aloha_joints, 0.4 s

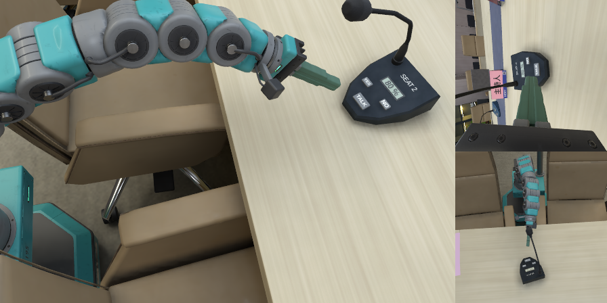R joints -16 11 7 12 -34 14 -65, 860 8 854, 84 -15 -52, -52 6 -85, 0. Torso joints 207. Camera 573 -424 1461, 10 47 -87, 98 -20 1
[-0.279, 0.192, 0.115, 0.215, -0.590, 0.243, -1.136, 0.00, 0.207]

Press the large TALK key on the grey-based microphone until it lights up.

[-0.297, 0.219, 0.132, 0.187, -0.563, 0.249, -1.191, 0.00, 0.207]
